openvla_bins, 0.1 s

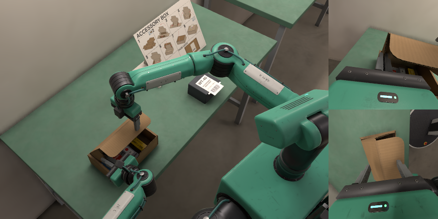R -136 45 1154, 1 60 80, 77 51 -39, 78. L -222 189 1137, -76 -29 59, 60 -67 44, 2. Base. Camera 2017, 0 -60 -80

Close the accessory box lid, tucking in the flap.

128 128 128 128 128 128 182 128 128 128 128 128 128 0 128 128 128
